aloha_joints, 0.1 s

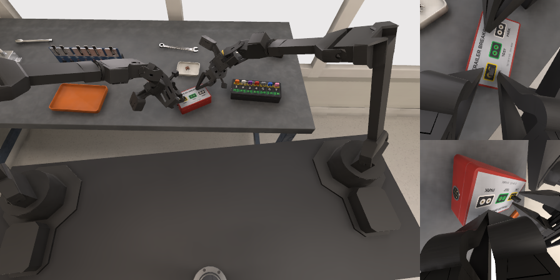R joints 40 31 90 62 46 -53, 395 -17 50, -9 76 -65, -76 37 53, 0. L joints 53 19 101 13 33 156, 347 47 51, 19 -45 -87, -93 -38 0, 22. Camera -143 -7 638, 47 -5 -88, -10 -99 0
[0.924, 0.325, 1.756, 0.234, 0.573, 2.718, 0.33, 0.703, 0.540, 1.576, 1.087, 0.799, -0.925, 0.00]

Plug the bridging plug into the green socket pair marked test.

[0.923, 0.325, 1.758, 0.249, 0.566, 2.697, 0.00, 0.703, 0.540, 1.576, 1.087, 0.799, -0.925, 0.00]
